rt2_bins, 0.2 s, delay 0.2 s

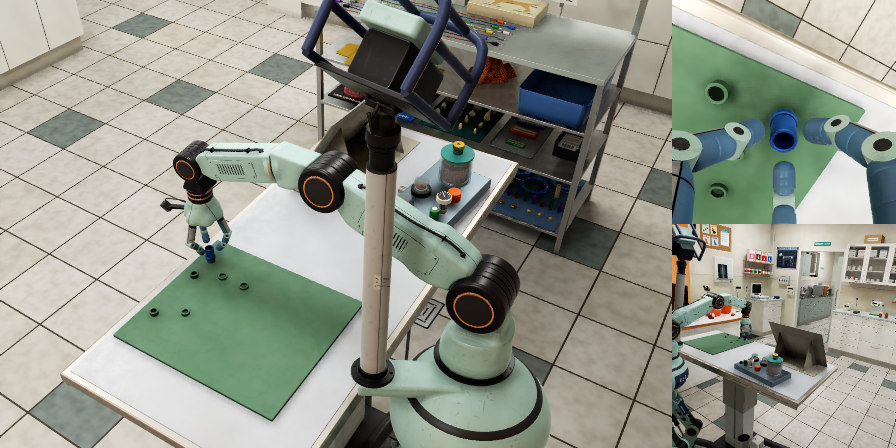R 282 619 62, 0 -1 -100, 83 -56 1, 33, tips 0 -25 146, 21 12 146, -21 13 147. Base. Camera -1002 236 1225, 76 4 -64, 5 -100 0

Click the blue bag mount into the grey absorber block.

0 128 128 125 128 128 128 196 128 128 128 128 128 128 128 128 128 128 128 128
